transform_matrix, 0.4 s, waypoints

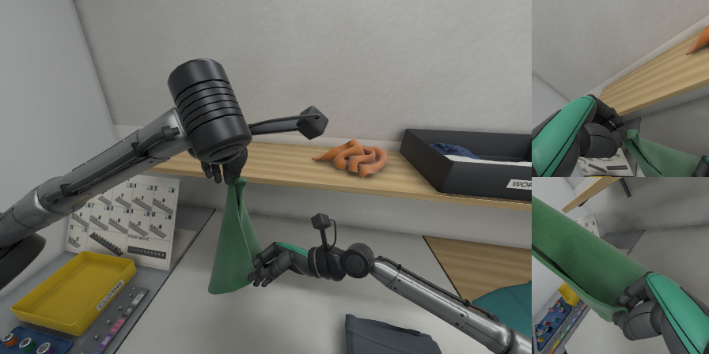R 437 30 993, -33 85 -41, 94 26 -21, 0, tips 15 43 122, 21 55 125, 4 53 124, -12 49 122, -28 51 109. L 469 59 1216, 34 6 -94, -93 -16 -34, 0, tips 19 -55 118, 21 -62 128, 5 -43 120, -13 -47 121, -27 -49 109. Base. Head 0 24. Camera 120 0 1398, 89 0 -46, 0 -100 0
right matrix: 0.077 0.942 -0.326 0.437 0.455 0.258 0.852 0.030 0.887 -0.214 -0.409 0.993; gripper: 0.000; thumb: 0.015 0.043 0.122; index: 0.021 0.055 0.125; middle: 0.004 0.053 0.124; ring: -0.012 0.049 0.122; little: -0.028 0.051 0.109
left matrix: 0.169 -0.926 0.338 0.469 -0.986 -0.158 0.059 0.059 -0.001 -0.343 -0.939 1.216; gripper: 0.000; thumb: 0.019 -0.055 0.118; index: 0.021 -0.062 0.128; middle: 0.005 -0.043 0.120; ring: -0.013 -0.047 0.121; little: -0.027 -0.049 0.109
base: 0.000 0.000 0.000
head: -0.001 0.418

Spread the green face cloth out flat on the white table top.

right thumb: 0.020 0.075 0.105; index: 0.019 0.033 0.115; middle: 0.005 0.043 0.120; ring: -0.012 0.048 0.122; little: -0.028 0.050 0.109
left matrix: 0.169 -0.926 0.338 0.469 -0.986 -0.158 0.059 0.059 -0.001 -0.344 -0.939 1.216; thumb: 0.020 -0.075 0.105; index: 0.019 -0.033 0.115; middle: 0.005 -0.042 0.120
head: 0.000 0.419
